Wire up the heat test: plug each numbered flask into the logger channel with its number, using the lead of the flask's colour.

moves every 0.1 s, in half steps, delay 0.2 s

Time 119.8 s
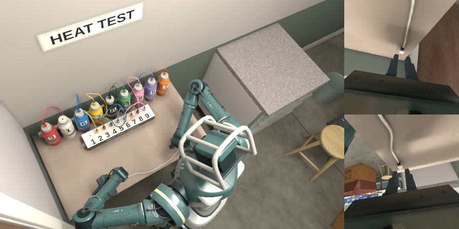C562 R588874400556574537446499584019e577793440 L456875314443574463555500416019e459793278

hold
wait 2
R514510506 L485510490499500499500
R529518513499500499500 L471522481
R534524515e532520513 L468528478
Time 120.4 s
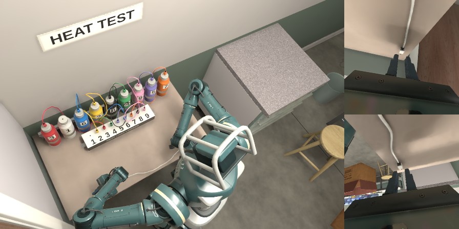C562 R588874400556574537446499584019e577793440 L456875314443574463555500416019e459793278

R529528513e538530513 L472530483501502499500e506512477
R518528510e527528508 L483528488e506516486
R508526506e513522502 L490526493500500500500
R503520503e507518499 L497520500
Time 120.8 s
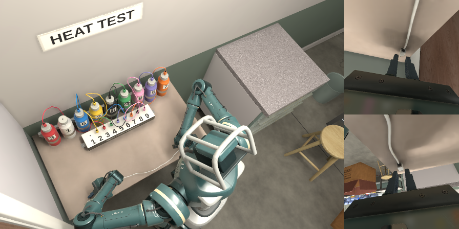C562 R594879403557574536446500584019e583797443 L450880311444574463554500416019e460794274

R500516500e508518500 L500516500
Re507510502
hold
L500508500
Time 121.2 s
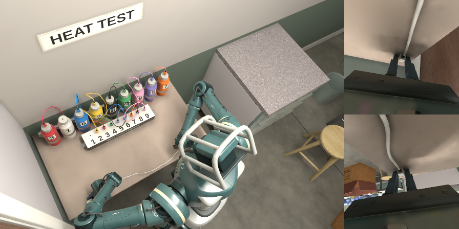C562 R595883404557574536446500584019e586801443 L449884310444574463555500416019e460796275

hold
R499506499499500501481 L501508499501500499481
hold
L499508501
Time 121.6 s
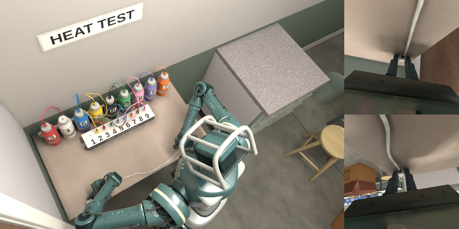C562 R595883404557573536446500584019e586802443 L449884310444574463554500416019e460796275

R499506501
hold
hold
R494484500497504506500 L500486506504494493500
R487460501494508511500 L500460511509486489500
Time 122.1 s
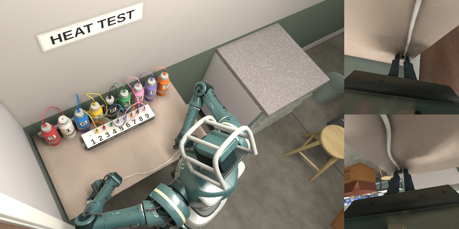C562 R595883403557574536446500584013e586802443 L450884309444574463555500416013e460796275

R473430507490514518500 L494426523514476483500
R460412516488520522500 L490406532519466479500
R449410525487524524500 L481404544522460476500
R444416532488524525500 L474414550522460479500
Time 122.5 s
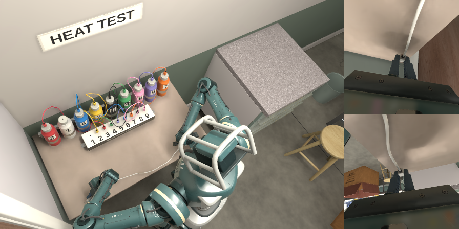C562 R592875404553579530451500587013e592794446 L449876312453580463562500422013e461792270

R440424539491522525500 L467422555523460481500
R437428541491522525500 L461426557526460483500
R434434544491522525500 L458432560527460485500
R431438547492522527500e543466495 L458436563527462488500e497478528
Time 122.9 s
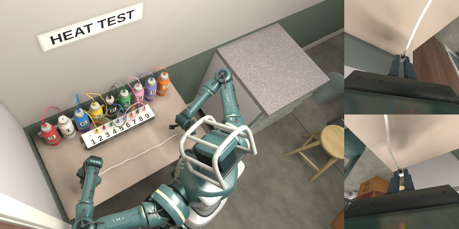C562 R581857410541590515467500594013e609779450 L443857322477591466583500444013e461785269

R428442550495522527500 L455440566528462489500e494480531
R426444550497522528500 L454442567528460492500e495480532
R424448551498522530500 L452444568531460495500
R423450552498522532500 L452446571533462496500
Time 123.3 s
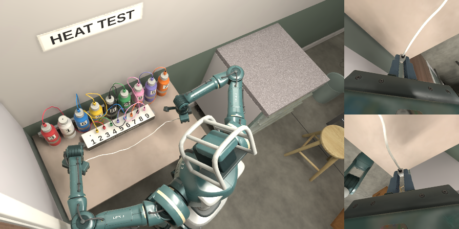C562 R566843420524597504482500598013e619772449 L434843336495598481595499470013e460781275

R421454551498520532500 L454450570533462499500
R416458551499520534500 L453452573532462502500
R410462551504520535500 L452454577534464503500
R404466548505518537500e480492500 L453458578535464505500
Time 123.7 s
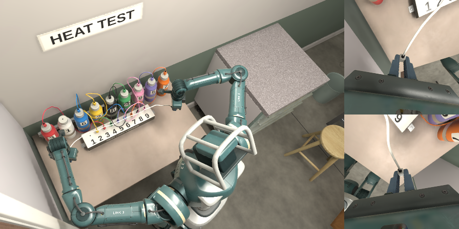C562 R550833431502600500498500600013e622770449 L424831351501600503600500498013e458779282

R396472539504516538500 L458460580535464508500
R388476531505516540500 L459464578535466511500
R377484516508516540500 L465468576534470512500e501496518
R370492501509516538500 L472474569532472513500
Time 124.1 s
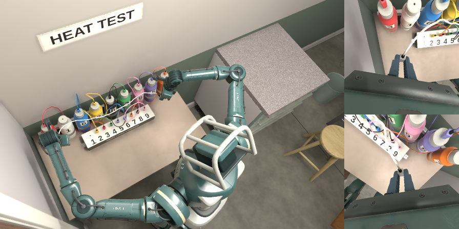C562 R529825441476597503512500599013e617769449 L414822368493596528597500525013e458778290

R369500479508512534500 L482478556528476515500
R373504461507510530500e411504486 L491486545524480513500
R379510447507508527500e407502479 L495490535521484513500
R387516437507506521500e403508471 L501494527518488510500
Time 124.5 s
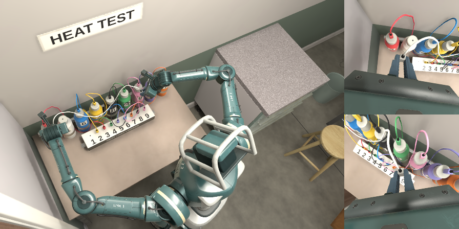C562 R503823442452587512523500597013e603771448 L408816382477586546589500545013e458778293

R392520429507506519500e402516464 L505496520515490510500
R397524422505506517500e402520456 L507500516514492509500
R404530415504504516500e403526449 L508504514511494509500
R412532412504502513500e408528442 L510506510510494507500
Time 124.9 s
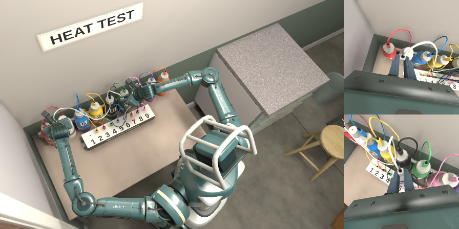C562 R478825430439577518528500596013e583773442 L408814389465577554584500554013e458779291

R421540407504502510500e412534435 L513510510508494506500
R430550404504502510500e418540429 L511516509507496504500
R442562403e429546429 L511520509506498503500
R456576409501500504500e440554430 L513524507506500503500e499502499
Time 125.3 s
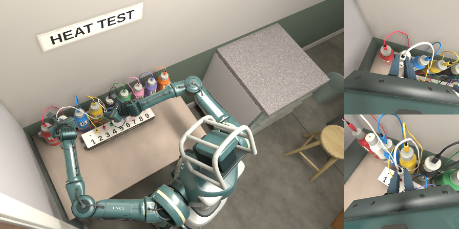C562 R459832412433571522531500595013e563779430 L410816391459570558582500558013e458780289

R469596424501500504500e454564436 L513530510503500503500e500510503
R475608446e464570440 L507536516
R468592484501500501500 L494534531
R460568516 L484524544
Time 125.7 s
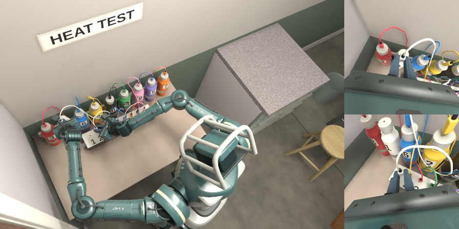C562 R449847393430568524532500595013e550790416 L413821393457567560581500559013e458782288

R461542532 L482516545
R470518529 L484508535
R483504517 L490504518
hold
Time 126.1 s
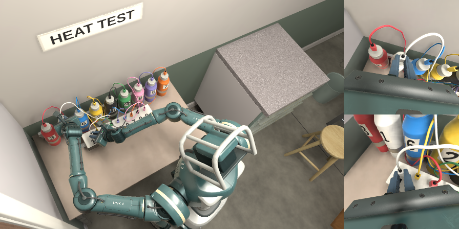C562 R441863394430567524532500595013e546801406 L411826401457568560581500559013e458785297

L500498500501500501500
hold
hold
hold
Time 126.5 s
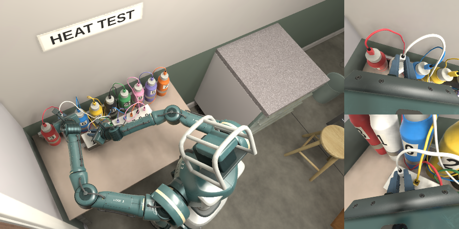C562 R439863396430567524532500595013e546802403 L409827403457567560581500559013e458785300

hold
hold
R500506500 L497506503501500499500
R499512499 L494512506503500497500
R499516499 L497516506
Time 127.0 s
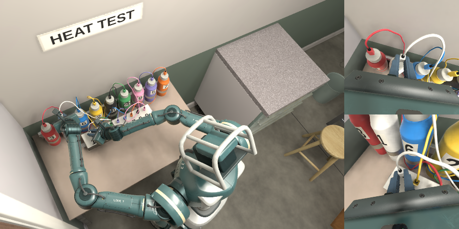C562 R439863396430567524532500595013e546802404 L409827403457567560581500559013e458785300

R500516500 L497512503
R501516501 L500510500
R500516500 L500512500
L500516500
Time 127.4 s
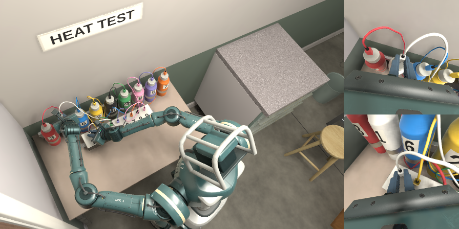C562 R438866396430567524532500595013e546804402 L408830404457567561581498559013e458787301

L499516501
L500514500
L500512500
L500512500497500497500
